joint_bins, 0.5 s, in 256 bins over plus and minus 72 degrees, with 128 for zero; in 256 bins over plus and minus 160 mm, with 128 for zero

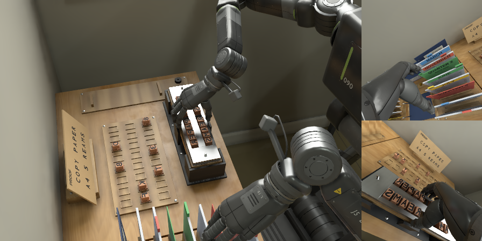R joints 74 63 -89 128 -144 74 -98, 429 -237 83, 1 1 -100, 99 -13 1, 77, tips 15 2 125, 21 93 126, 4 93 125, -12 93 122, -27 91 109. L joints 78 37 -40 97 52 -105 37, 551 229 324, -1 0 -100, -100 0 1, 96, tips 15 12 123, 21 -106 124, 4 -106 125, -13 -107 122, -28 -104 102. Torso joints 282. Base. Camera 777 508 1015, -25 -61 -75, -93 37 1

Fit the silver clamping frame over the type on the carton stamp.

128 128 128 128 128 128 128 230 128 114 128 128 137 127 128 136 128 128 134 128 128 133 126 128 128 128 128 128 128 128 255 128 128 128 128 128 128 128 128 128 128 128 128 128 128 128 128 128 128 128
